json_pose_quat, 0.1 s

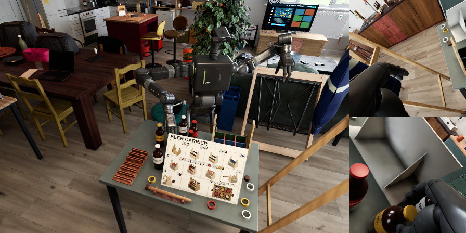R 512 -328 162, 0 0 -100, 99 13 0, 37, tips 15 21 124, 24 73 126, 6 73 126, -10 40 66, -21 40 59. L 337 355 460, 0 0 -100, -100 0 0, 96, tips 15 12 123, 24 -105 124, 6 -106 125, -10 -40 66, -21 -39 60. Base. Camera 1476 -379 993, -81 5 -59, 6 100 1
{"right": {"position": [0.512, -0.328, 0.162], "rotation": [0.002, 0.658, 0.753, 0.000], "gripper": 0.037, "thumb": [0.015, 0.021, 0.124], "index": [0.024, 0.073, 0.126], "middle": [0.006, 0.073, 0.126], "ring": [-0.010, 0.040, 0.066], "little": [-0.021, 0.040, 0.059]}, "left": {"position": [0.337, 0.355, 0.460], "rotation": [0.001, -0.708, 0.707, 0.000], "gripper": 0.096, "thumb": [0.015, 0.012, 0.123], "index": [0.024, -0.105, 0.124], "middle": [0.006, -0.106, 0.125], "ring": [-0.010, -0.040, 0.066], "little": [-0.021, -0.039, 0.060]}, "base": [0.000, 0.000, 0.000]}

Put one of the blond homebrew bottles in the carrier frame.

{"right": {"position": [0.512, -0.328, 0.163], "gripper": 0.026, "thumb": [0.015, 0.026, 0.125], "index": [0.024, 0.066, 0.126], "middle": [0.006, 0.068, 0.125], "little": [-0.022, 0.040, 0.058]}, "left": {"index": [0.023, -0.106, 0.124], "ring": [-0.010, -0.041, 0.066], "little": [-0.021, -0.039, 0.059]}}
